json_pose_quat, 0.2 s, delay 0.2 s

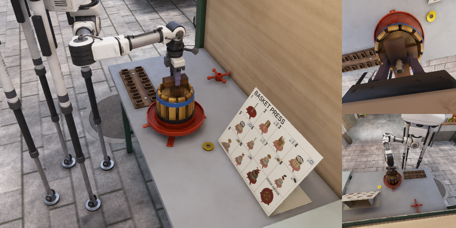R 652 -153 999, 0 0 -100, 45 -89 0, 50. Base. Camera 781 -1337 1798, -10 76 -64, 99 12 -1
{"arm": {"position": [0.652, -0.153, 0.999], "rotation": [0.001, 0.973, 0.229, 0.000], "gripper": 0.050}, "base": [0.000, 0.000, 0.000]}

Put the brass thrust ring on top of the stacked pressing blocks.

{"arm": {"position": [0.651, -0.153, 1.009], "gripper": 0.052}}
